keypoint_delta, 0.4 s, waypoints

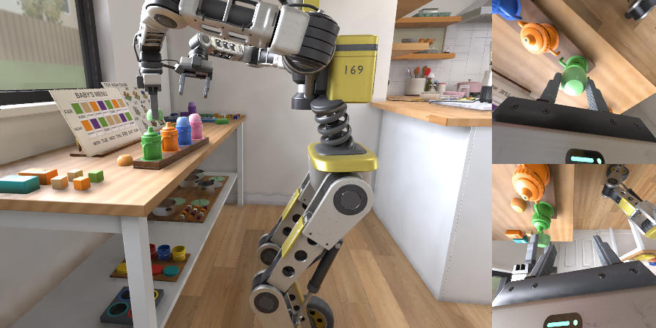R -176 30 1043, -6 81 -58, 99 14 9, 70. L -285 91 956, -3 100 9, 28 9 -96, 47. Base. Camera 1061, 0 26 97, 100 0 0

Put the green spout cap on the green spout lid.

R500500500 L485506506506496486505508477
